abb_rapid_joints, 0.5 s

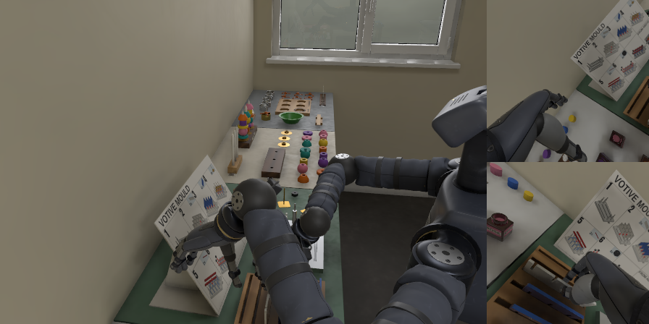R joints 83 0 -92 101 47 -84 82, 448 157 65, 0 0 -100, 93 36 0, 0, tips 15 37 125, 16 56 126, 6 44 74, -10 40 66, -22 39 60. L joints 95 85 -62 116 86 -87 30, 450 399 277, 0 0 -100, -100 0 0, 96, tips 15 12 123, 21 -106 124, 4 -106 125, -13 -107 122, -28 -104 102. Torso joints 603. Base. Camera 42 937 813, 48 -78 -41, -85 -52 -1
T_ROB_R: MoveAbsJ [83.1,-0.2,-91.5,101.0,46.6,-83.6,82.1], vmax, fine, tool0;
T_ROB_R: g_MoveTo 0.0;
T_ROB_R: Set_thumb [15.1,36.9,124.8];
T_ROB_R: Set_index [16.4,55.8,126.4];
T_ROB_R: Set_middle [6.5,43.7,74.1];
T_ROB_R: Set_ring [-9.6,40.5,66.3];
T_ROB_R: Set_little [-21.7,39.4,59.9];
T_ROB_L: MoveAbsJ [95.2,85.2,-62.3,115.8,86.0,-87.5,30.1], vmax, fine, tool0;
T_ROB_L: g_MoveTo 96.0;
T_ROB_L: Set_thumb [15.1,12.0,123.1];
T_ROB_L: Set_index [21.1,-105.7,124.2];
T_ROB_L: Set_middle [4.0,-106.2,125.3];
T_ROB_L: Set_ring [-12.5,-106.9,121.5];
T_ROB_L: Set_little [-28.1,-104.4,102.2];
Set_torso [603.0];
Set_base [0.0,0.0,0.0];

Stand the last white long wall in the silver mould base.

T_ROB_R: MoveAbsJ [83.0,-0.2,-91.6,101.0,46.4,-83.6,82.2], vmax, fine, tool0;
T_ROB_R: Set_thumb [15.9,44.8,122.5];
T_ROB_R: Set_index [17.4,45.5,123.4];
T_ROB_R: Set_middle [6.5,43.7,71.1];
T_ROB_R: Set_ring [-9.6,40.4,63.3];
T_ROB_R: Set_little [-20.7,39.4,56.9];
